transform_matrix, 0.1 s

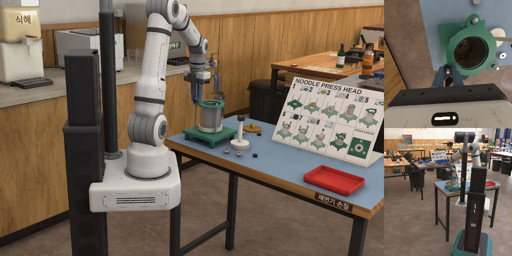R 271 388 180, -1 -1 -100, 67 -74 0, 19. Base. Camera 49 -1415 656, 11 94 -32, 99 -11 3
matrix: 0.740 0.673 -0.007 0.271 0.673 -0.740 -0.008 0.388 -0.011 0.001 -1.000 0.180; gripper: 0.019
base: 0.000 0.000 0.000

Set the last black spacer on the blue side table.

matrix: 0.740 0.673 -0.006 0.271 0.673 -0.740 -0.007 0.388 -0.009 0.001 -1.000 0.182; gripper: 0.000
